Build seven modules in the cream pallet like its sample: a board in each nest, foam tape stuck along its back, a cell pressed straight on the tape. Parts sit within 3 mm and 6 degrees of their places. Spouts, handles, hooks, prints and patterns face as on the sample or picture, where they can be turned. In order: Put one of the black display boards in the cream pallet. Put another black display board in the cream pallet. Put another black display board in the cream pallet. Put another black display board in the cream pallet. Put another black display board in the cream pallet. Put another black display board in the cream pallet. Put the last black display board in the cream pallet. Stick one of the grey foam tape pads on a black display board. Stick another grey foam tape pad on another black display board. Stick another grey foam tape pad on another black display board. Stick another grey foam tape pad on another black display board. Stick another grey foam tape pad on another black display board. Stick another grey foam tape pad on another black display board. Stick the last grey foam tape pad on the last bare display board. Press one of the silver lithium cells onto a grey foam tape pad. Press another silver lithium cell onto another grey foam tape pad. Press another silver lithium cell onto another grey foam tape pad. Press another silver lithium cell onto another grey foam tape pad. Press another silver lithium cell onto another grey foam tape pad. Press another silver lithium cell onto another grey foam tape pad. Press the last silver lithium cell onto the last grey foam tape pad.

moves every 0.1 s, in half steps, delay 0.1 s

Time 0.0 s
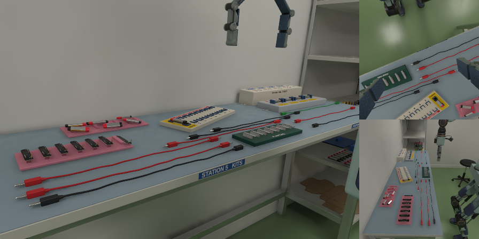C516 R545504415500600500412500453138e580398343

hold
B504500502
B515499506
B529497511
B542496517
B551496521
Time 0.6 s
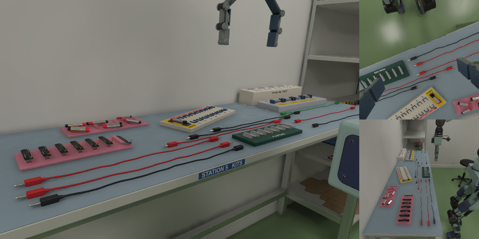C516 R538503424500600501413500450138e575398352

B558496523
B560495524
B558495524
B553496522
B543497518
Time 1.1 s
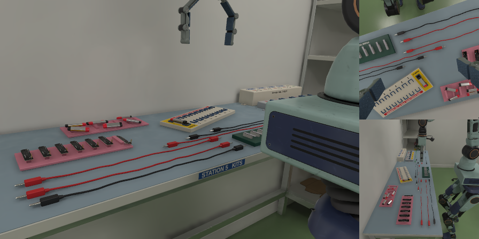C516 R515504447500600500418500443138e559398379

B532497513
B518498507
hold
hold
hold
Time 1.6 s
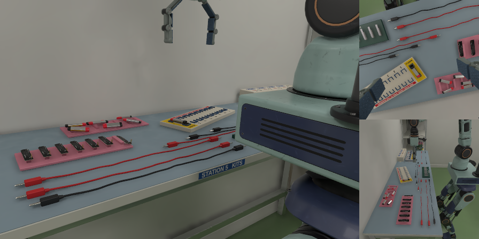C516 R509503453500600500419500441138e554398386

hold
hold
hold
R494500497500500500460
R486500492500500500460
R472502483500500500460
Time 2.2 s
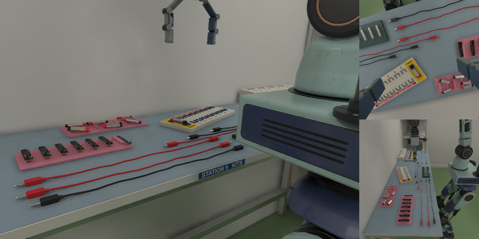C516 R508504452500600500419500441134e554398386

R460504478500500500460
R445508471500500500460
R430512463500500500460
R419516457500500500460
R412522453500500500460
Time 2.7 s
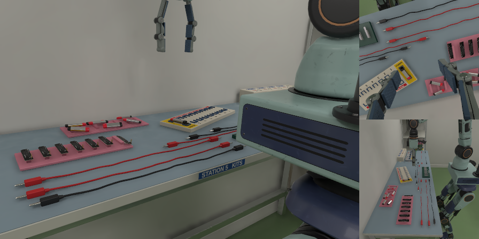C516 R493506445501600500419501441066e547399387

R412526453499500501467
R410528451
R412530453
R410534451
R413538451
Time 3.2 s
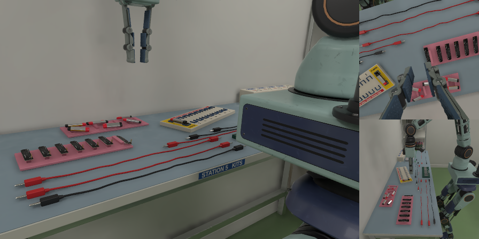C516 R466514431501600500419501441026e533405390

R415538453
R416540454
R415542453
R416546454
R419548457
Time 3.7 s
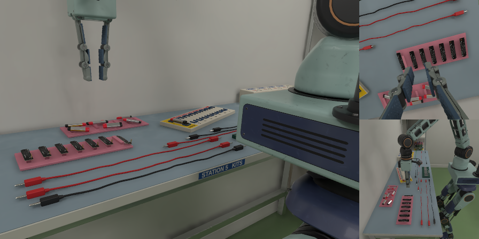C516 R445524419501600500419501441026e515415390

R419552457
R419554457
R423558458
R430562463
R440564470
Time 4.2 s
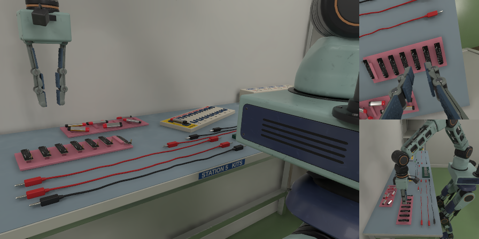C516 R422541407501600500419501441026e497431388

R453560476
R470552485
R483544492
R491530497
R497518500
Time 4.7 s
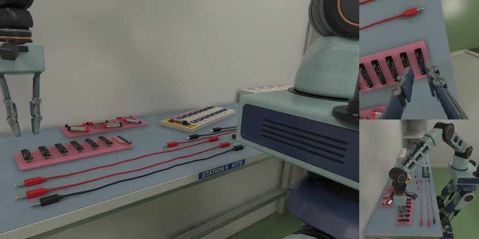C516 R414554403501600500419501441026e490443387

R500508500
hold
hold
hold
R500508500
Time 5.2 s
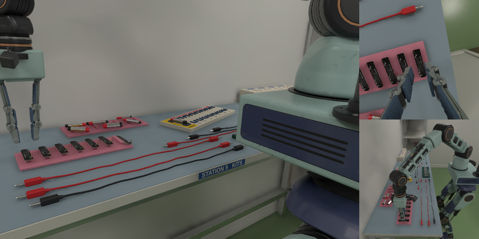C516 R414555403500600500419500441026e490443387

R499518501
R497528500
R496534499
R496530499
R500526500
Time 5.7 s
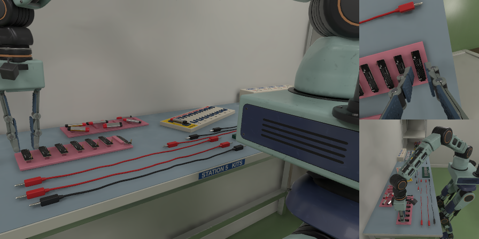C516 R413563403500600500419500441025e487448388

R500516500
R500510500
hold
hold
R500500500500500500486
hold
